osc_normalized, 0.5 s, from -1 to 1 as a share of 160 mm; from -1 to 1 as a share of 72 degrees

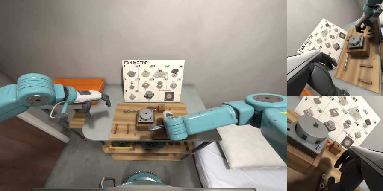R 393 -117 62, 0 0 -100, 98 -22 0, 17, tips 17 21 107, 18 63 108, 7 43 74. L 398 206 202, 0 -1 -100, -77 64 0, 75, tips 15 -2 124, 24 -92 126, 6 -92 125. Base. Head 0 47. Camera 143 0 576, 68 0 -73, 0 -100 0

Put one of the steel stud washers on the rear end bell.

[-0.002, 0.022, -0.064, 0.000, 0.001, -0.011, 0.83, 0.001, 0.025, -0.003, 0.002, -0.024, -0.008, 0.000, 0.000, -0.007, -0.001, 0.007, 0.000, 0.000, 0.000, 0.000, -0.55, 0.000, 0.000, 0.000, 0.000, 0.000, 0.000, 0.000, 0.000, 0.000, 0.000, 0.000, 0.000, 0.000, 0.000]
